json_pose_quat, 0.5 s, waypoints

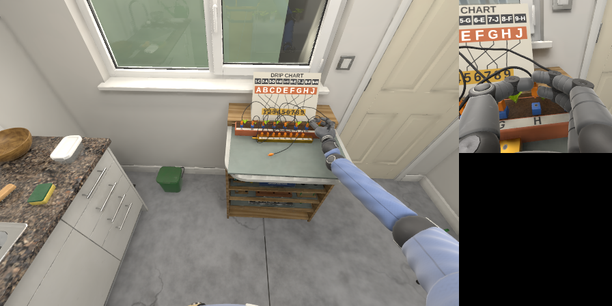R 1116 -540 970, 99 -12 -5, -13 -98 -11, 0, tips 0 -15 159, 15 3 159, -15 14 161. Base. Camera 138 -7 1710, 68 2 -73, 2 -100 0
{"arm": {"position": [1.116, -0.540, 0.970], "rotation": [0.003, 0.721, -0.087, 0.688], "gripper": 0.000, "thumb": [0.000, -0.015, 0.159], "index": [0.015, 0.003, 0.159], "middle": [-0.015, 0.014, 0.161]}, "base": [0.000, 0.000, 0.000]}

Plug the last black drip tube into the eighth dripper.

{"arm": {"position": [1.109, -0.539, 0.963], "rotation": [0.008, 0.735, -0.084, 0.673], "thumb": [0.000, -0.008, 0.156], "index": [0.015, 0.000, 0.158], "middle": [-0.015, 0.007, 0.158]}}
